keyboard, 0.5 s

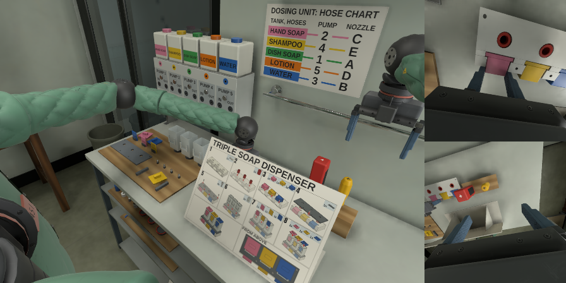R 405 319 512, 0 100 0, 73 0 -68, 110. L 124 630 787, 0 100 0, 73 0 -68, 43. Base. Camera 669, 0 52 85, 100 0 0

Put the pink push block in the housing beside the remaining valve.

L> f1 z12
